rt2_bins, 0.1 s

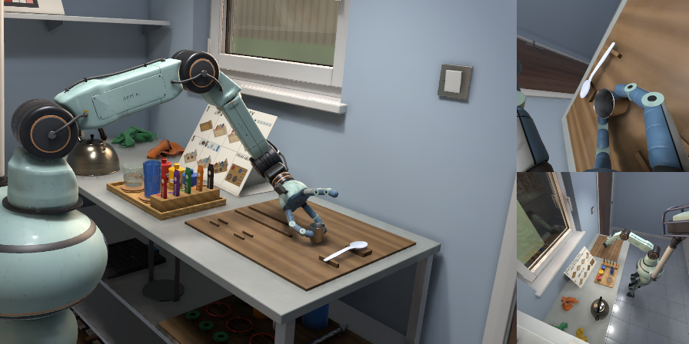R 580 -293 57, 0 -86 -50, -1 50 -86, 95, tips 0 -110 128, 25 14 148, -25 14 147. Base. Camera -384 -1124 560, 64 72 -28, 76 -65 5

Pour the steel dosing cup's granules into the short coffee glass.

0 125 137 141 129 129 134 111 128 128 128 128 128 128 128 128 128 128 128 128
